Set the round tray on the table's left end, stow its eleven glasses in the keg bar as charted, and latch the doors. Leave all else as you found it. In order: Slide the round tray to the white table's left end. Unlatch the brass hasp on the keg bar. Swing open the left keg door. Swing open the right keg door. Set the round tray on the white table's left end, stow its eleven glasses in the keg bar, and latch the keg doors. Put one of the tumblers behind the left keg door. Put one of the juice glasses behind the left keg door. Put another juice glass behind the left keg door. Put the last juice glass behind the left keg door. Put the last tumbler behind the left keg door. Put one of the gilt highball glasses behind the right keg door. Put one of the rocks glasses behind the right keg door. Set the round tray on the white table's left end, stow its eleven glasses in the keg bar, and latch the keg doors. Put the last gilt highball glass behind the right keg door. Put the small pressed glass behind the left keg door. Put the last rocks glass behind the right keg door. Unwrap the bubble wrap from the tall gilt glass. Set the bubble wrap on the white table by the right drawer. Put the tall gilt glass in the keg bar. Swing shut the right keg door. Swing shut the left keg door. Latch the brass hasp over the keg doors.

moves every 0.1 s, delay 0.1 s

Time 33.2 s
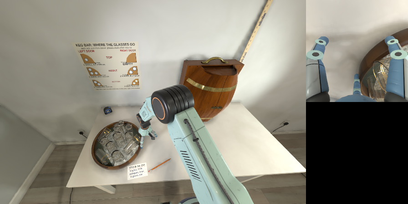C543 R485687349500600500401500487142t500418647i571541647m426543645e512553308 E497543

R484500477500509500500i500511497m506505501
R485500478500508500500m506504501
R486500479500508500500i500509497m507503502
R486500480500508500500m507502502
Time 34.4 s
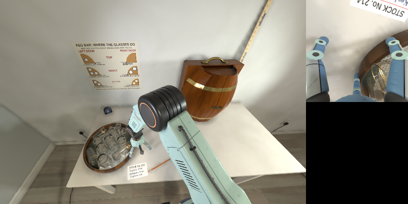C543 R475687333500600500400500510142t500419647i570542646m428540647e505549300 E497543

R521493503501500500500i490493500m511495500
R534493510503500501500t500510499i491492500m496501499
R541496518505501502500t500506500i491493500
R545500523507501503500t500505500i490493500
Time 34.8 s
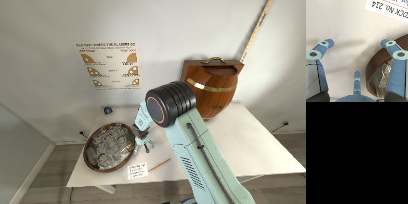C542 R487684337498600505401497510126t500432647i558534647m432540647e513545302 E497543

R546502524509501503500t500505500i490494500
R548501524509501503500t500506500i490494500
R549499523510500503500t500506500i490494500
R549496522510500504500t500505500i490494500
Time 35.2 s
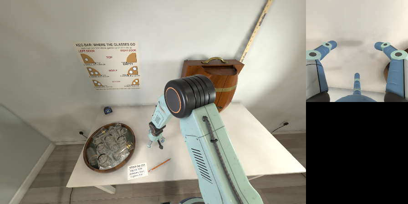C543 R507684348493598518401491510113t500440647i545526647m430541647e526543306 E497543

R549494520511500504500t500504500i490494496
R549491520512499504500t500504500i490494492
R549488519512499503500t500505500i488493487
R550486517513499503500t500505500i490494490
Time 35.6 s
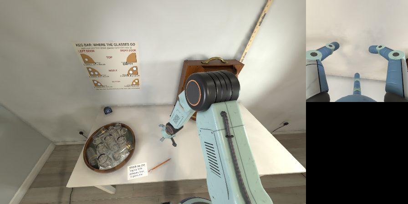C543 R528681356486593534402483506099t500445647i531518639m430541647e542540308 E497543

R549485516514499503500t500505500i497498494
R548484514515499503500t500505500i497498498
R548483512515498502500t500505500
R548482512516498501500t500507499
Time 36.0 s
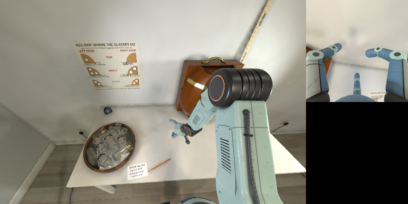C543 R549674363481583552403478500090t500451647i526515633m430541647e558538307 E497543

R548481511516499501500t500511492
R548479510517499500500t500512490i499500500
R547478508517499499500t500512488
R547479507518499499500t500510495i497499499m505497502
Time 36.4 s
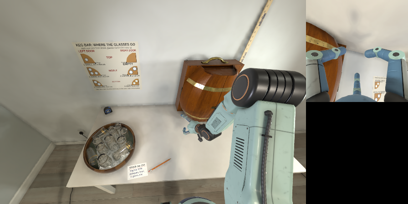C543 R569664367479568571403478492079t500466636i524514633m430541647e572538304 E497543

R547479506518500499500t500508501i490494495m518489506
R547478505518500498500t500498502i501500500m509494499
R547476505519500497500t500500497i503502501m505497497
R545477504519500497500m501499496
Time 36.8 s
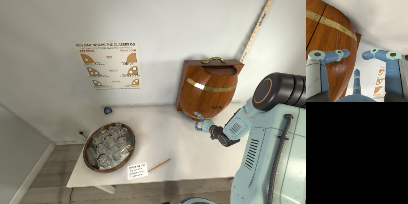C542 R589654370480547586402484486065t500470635i522513631m442533648e587541300 E497543

R546477504519501497500i502501501m507496499
R546477503519500497500m510494500
R547477502520500497500t500500501m511494500
R547477500521500497500t500493506m510494500
